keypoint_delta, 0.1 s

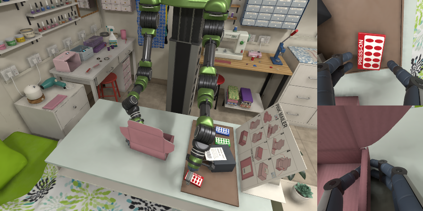R -143 823 670, -22 70 -68, -95 0 31, 6, tips 0 -16 144, 12 7 147, -12 7 145. L 174 806 465, 0 100 0, -49 0 -87, 71, tips 0 45 146, 12 -44 146, -12 -43 147. Base. Camera 1156, 1 63 78, 100 -2 0

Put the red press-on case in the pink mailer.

R500502500495500502506500498t500503499i500493497m500498499 L500517500503499504498500496t500501500i500500500m500500500 B500500500
